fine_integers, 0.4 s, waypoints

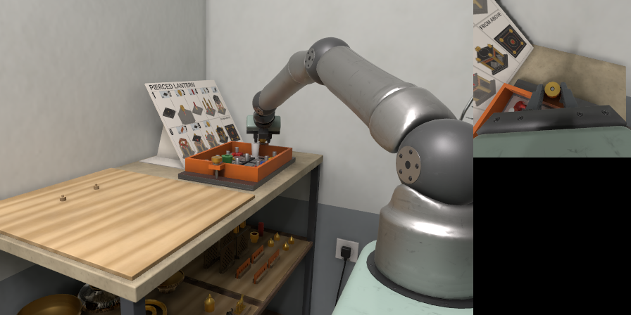R 600 -657 73, 33 -69 -64, -90 -44 0, 34. Base. Camera 52 559 328, 46 -86 -24, -88 -47 1
59962,-65679,7271,21206,-13285,9860,3390,0,0,0

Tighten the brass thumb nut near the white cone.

59822,-65703,7460,22801,-11377,10618,0,-3,-4,3
